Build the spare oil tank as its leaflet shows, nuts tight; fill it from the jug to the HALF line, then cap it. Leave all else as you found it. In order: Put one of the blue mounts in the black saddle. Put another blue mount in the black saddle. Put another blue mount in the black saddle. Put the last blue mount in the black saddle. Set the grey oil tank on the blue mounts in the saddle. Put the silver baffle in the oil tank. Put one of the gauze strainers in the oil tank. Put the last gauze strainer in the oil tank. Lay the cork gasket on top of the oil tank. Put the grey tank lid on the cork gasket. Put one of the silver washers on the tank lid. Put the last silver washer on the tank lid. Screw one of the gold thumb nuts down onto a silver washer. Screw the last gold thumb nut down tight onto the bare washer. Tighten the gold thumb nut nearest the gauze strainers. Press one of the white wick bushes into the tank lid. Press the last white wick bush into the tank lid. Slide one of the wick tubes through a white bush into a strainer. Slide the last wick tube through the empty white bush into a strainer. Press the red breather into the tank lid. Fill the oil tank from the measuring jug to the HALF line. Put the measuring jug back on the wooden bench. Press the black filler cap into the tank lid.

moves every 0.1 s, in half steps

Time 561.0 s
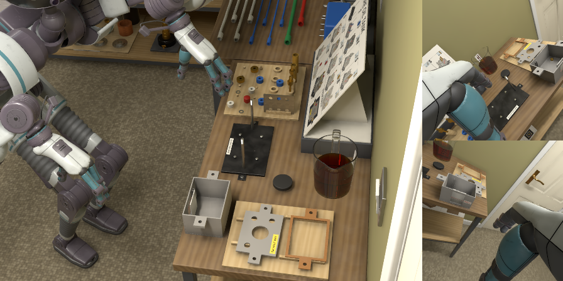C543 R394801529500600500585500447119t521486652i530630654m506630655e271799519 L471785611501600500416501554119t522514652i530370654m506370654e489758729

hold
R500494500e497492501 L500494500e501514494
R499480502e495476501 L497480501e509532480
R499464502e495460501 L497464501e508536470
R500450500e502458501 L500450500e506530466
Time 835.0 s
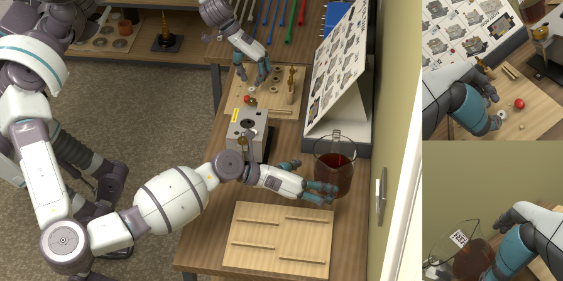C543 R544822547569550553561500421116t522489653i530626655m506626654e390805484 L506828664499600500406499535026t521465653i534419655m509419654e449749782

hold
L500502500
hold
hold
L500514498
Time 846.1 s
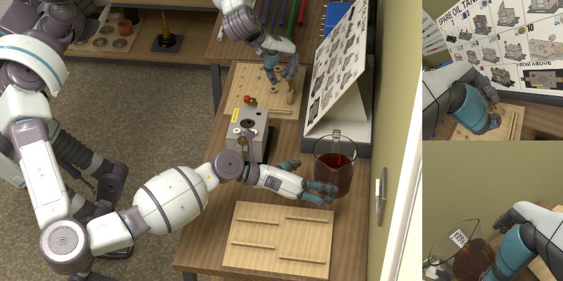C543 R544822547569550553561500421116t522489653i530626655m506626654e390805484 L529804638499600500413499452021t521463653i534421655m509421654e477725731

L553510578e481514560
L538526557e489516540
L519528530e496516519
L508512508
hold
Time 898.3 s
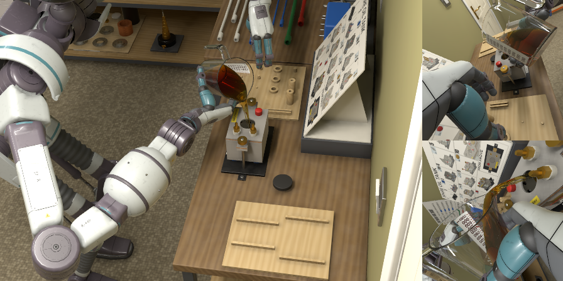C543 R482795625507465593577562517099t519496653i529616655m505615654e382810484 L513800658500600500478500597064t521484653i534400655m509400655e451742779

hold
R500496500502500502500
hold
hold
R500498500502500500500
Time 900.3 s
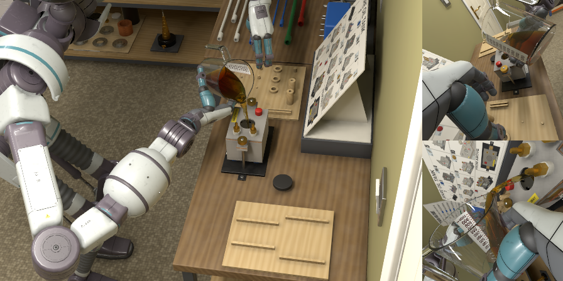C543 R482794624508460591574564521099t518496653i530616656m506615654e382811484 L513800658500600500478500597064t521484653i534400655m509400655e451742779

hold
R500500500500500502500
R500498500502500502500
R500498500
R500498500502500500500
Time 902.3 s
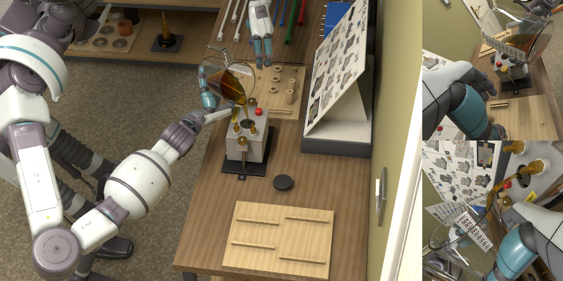C543 R482793624510454588571566527099t518496653i530616656m506615654e381813485 L513800658500600500478500597064t521484653i534400655m509400655e451742779

R500500500502500502500
hold
R500500500502500502500
hold
hold
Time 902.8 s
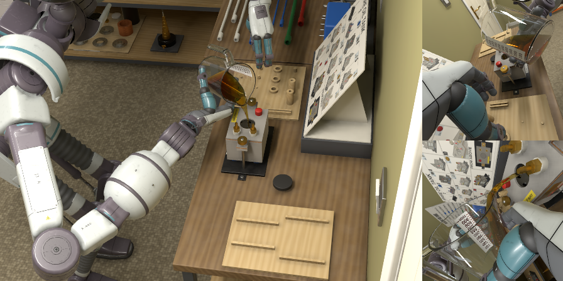C543 R482794624511452587570566528099t518496653i530616656m506615654e381814485 L513800658500600500478500597064t521484653i534400655m509400655e451742779

R500498498500500502500
hold
R500498500
hold
hold
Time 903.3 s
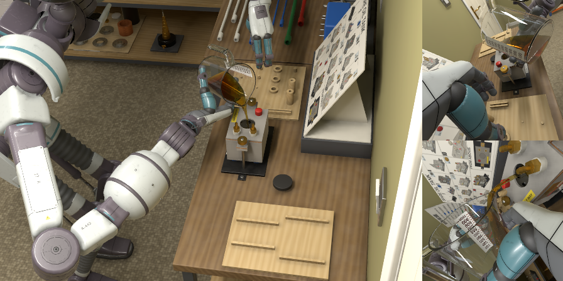C543 R482793624511452587569567528099t518496653i530616656m506615654e381814485 L513800658500600500478500597064t521484653i534400655m509400655e451742779

R500500500495500497500
R498500500492500494500
R498500500490500490500t504542500
R498500502488500491500e508478492
R498500502488500491500
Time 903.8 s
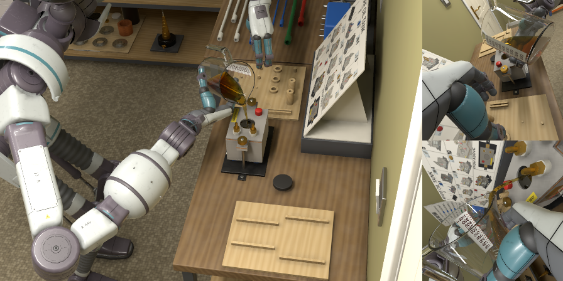C543 R482794624509457590573565524099t519496653i530616656m506615654e382811484 L513800658500600500478500597064t521484653i534400655m509400655e451742779

R498500502488500492500
R498502500488500492500
R500500500488500492500
R500502500488500492500
R500500502488500491500
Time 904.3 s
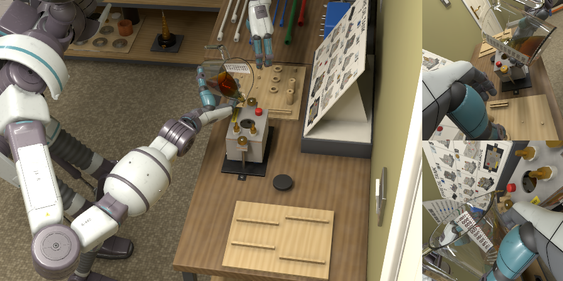C543 R482795624506465594576562518099t519496653i530616656m506615654e383809483 L513799658500600500478500597064t521484653i534400655m509400655e451742779

R500500500488500491500
R500502500488500492500
R500502500488500492500
R500502500488500492500
R500502498488500492500
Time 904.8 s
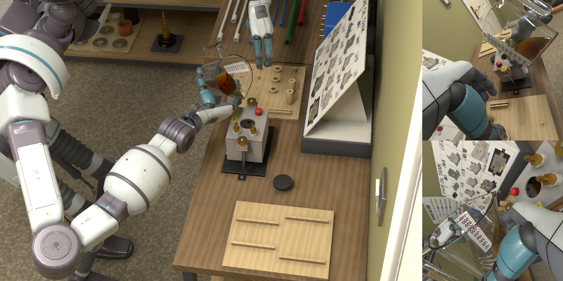C543 R482796625504475597581558511099t519496653i530616656m506615654e383808483 L513800658500600500478500597064t521484653i534400655m509400655e451742779

R500502498490500492500
R500502500
R500502500497500497500
R500500500
hold
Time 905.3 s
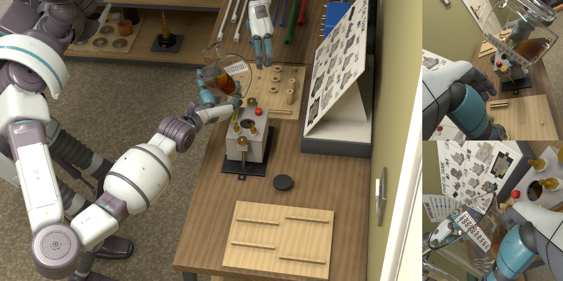C543 R482797624503481598584554508099t519496653i530616656m506615654e383807483 L513800658500600500478500597064t521484653i534400655m509400655e451742779

hold
hold
hold
hold
hold
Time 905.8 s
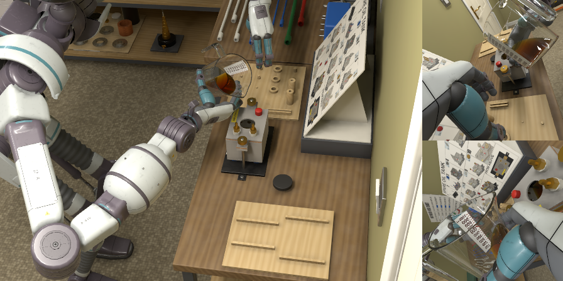C543 R482797624503481598584554508099t519496653i530616656m506615654e383807483 L513800658500600500478500597064t521484653i534400655m509400655e451742779

hold
hold
hold
hold
hold
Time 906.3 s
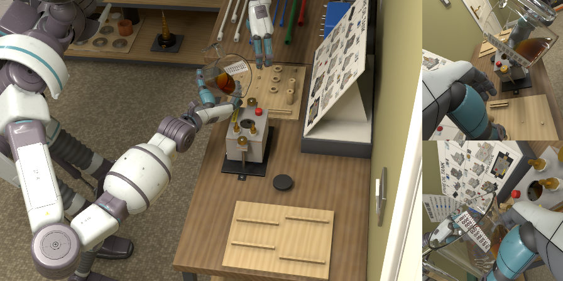C543 R482797624503481598584554508099t519496653i530616656m506615654e383807483 L513800658500600500478500597064t521484653i534400655m509400655e451742779

Rt502542500
hold
hold
hold
hold
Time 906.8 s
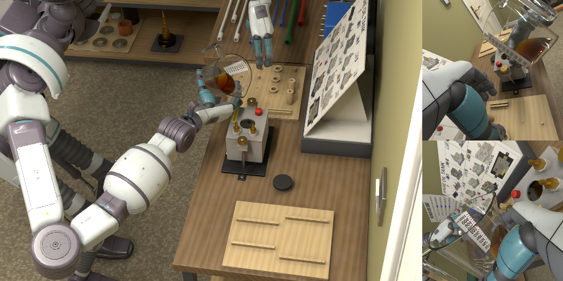C543 R482797624503481598584554508099t519496653i530616656m506615654e383807483 L513800658500600500478500597064t521484653i534400655m509400655e451742779

hold
hold
hold
hold
hold
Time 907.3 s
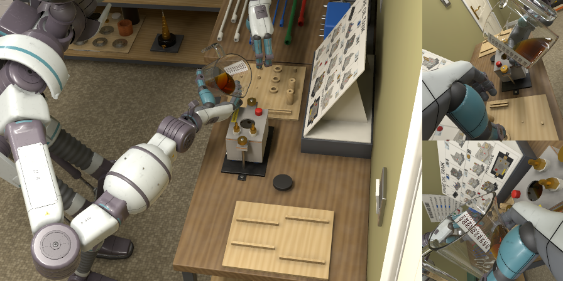C543 R482797624503481598584554508099t519496653i530616656m506615654e383807483 L513800658500600500478500597064t521484653i534400655m509400655e451742779

hold
hold
R508466492498502500500e509478494
R520438481496504499500
R539440464487510497500
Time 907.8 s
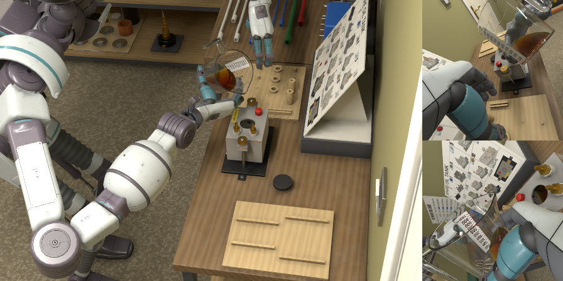C543 R484791623504482598584554506099t518496653i530616656m506615654e385804482 L513799658500600500478500597064t521484653i534400655m509400655e451742779

R552472451479516497500
R562488441476520495500
R566496440476520495500
R566500440476520495500e510482498
R566502440476520495500e512482497
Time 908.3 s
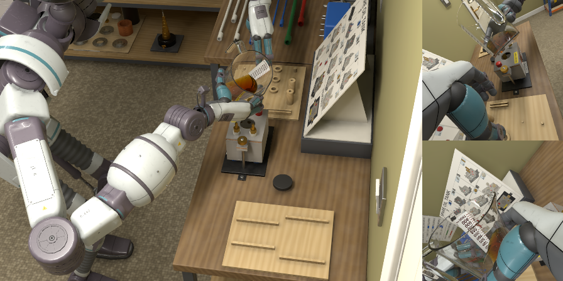C543 R500788609519501598585550483099t518496653i530616656m506615654e387798480 L513800658500600500478500597064t521484653i534400655m509400655e451741779

R566500440476520493500e515486501
R567502442476520495500e517492502
R567500442476522495500e522492505
R567502442476522495500e522494505
R567502442476520495500e525496509
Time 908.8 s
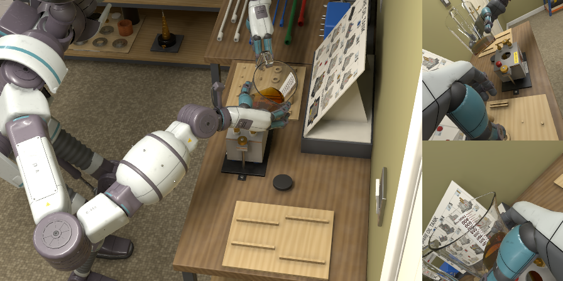C543 R518790593537520591582540458099t518496653i530616656m506615654e391795481 L513800658500600500478500597064t521484653i534400655m509400655e451742779

R565502444476520495500e527496510
R567502444476520495500e529496510
R567504444476520493500e532498513
R567504442476520493500t504542500e532500515
R565502444476522495500e535500517
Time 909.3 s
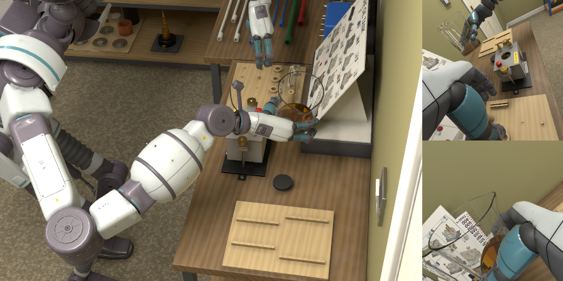C543 R536791577552536578575525438099t518496653i530616656m506615654e398794484 L513800658500600500478500597064t521484653i534400655m509400655e451742779

R565502444476522495500e537500518
R568504446476522493500e539498520
R566514448476522493500
R561522451476522495500
R545536463481516496500
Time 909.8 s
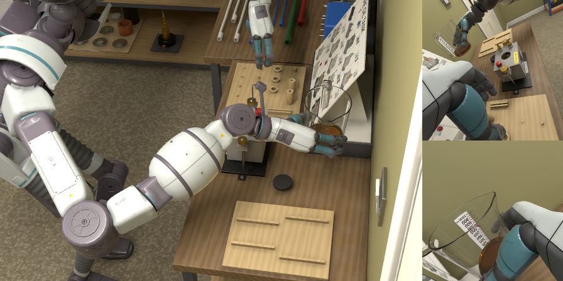C543 R553794562566547558563508422099t519496653i530616656m506615654e407795488 L513800658500600500478500597064t521484653i534400655m509400655e451742779

R531544474
R516554488496504499500e500522508
R508556492e495520505
R502556500e493524506
R500556500e491526504
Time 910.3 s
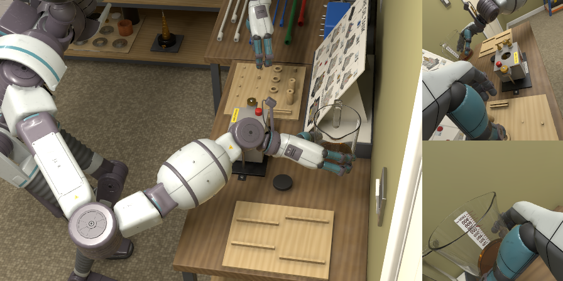C543 R558807558569549553559503420099t519496653i530616656m506615654e408800491 L513799658500600500478500597064t521484653i534400655m509400655e451741779

R498556502e493526506
R500554502e493526506
R500556502e491526506
R500554500e491526506
R498554498e491526506
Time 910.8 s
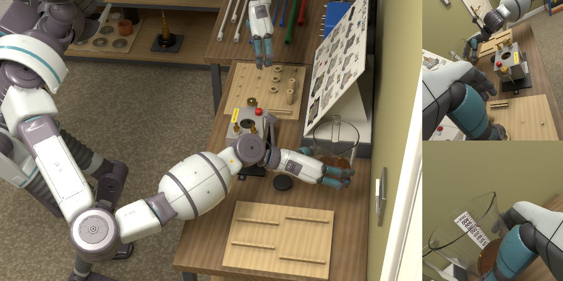C543 R558822559569549553559503420099t519496653i530616656m506615654e406807493 L513799658500600500478500597064t521484653i534400655m509400655e451742779

R498552498e491524506
R498538500e493516506
R500522500
R500508500
R498504500
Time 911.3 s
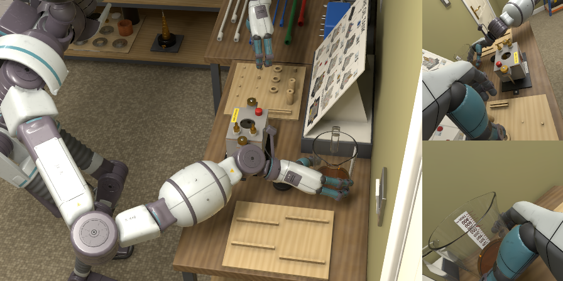C543 R558831558569549553559503420099t519496653i530616656m506615654e405811494 L513800658500600500478500597064t521484653i534400655m509400655e451741779

hold
hold
R500498500
hold
hold
